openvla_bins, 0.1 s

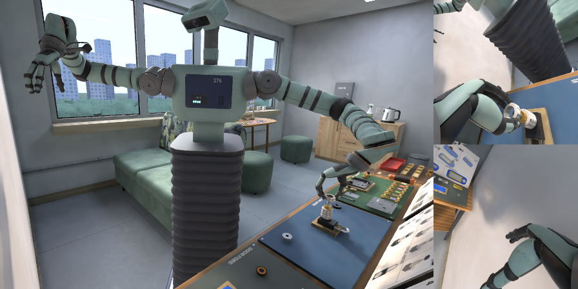R -471 -156 626, -3 97 25, -3 25 -97, 81, tips 13 -10 103, 18 89 104, 3 90 105. L 348 157 685, -3 97 25, 97 9 -21, 25, tips 13 -19 104, 20 -56 105, 5 -57 105. Base. Camera 421, 4 -97 -25

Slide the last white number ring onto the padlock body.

128 128 128 128 128 128 255 128 128 128 128 128 128 128 128 128 128 133 129 128 128 128 32 128 128 128 128 128 128 128 128 128 128 128 128
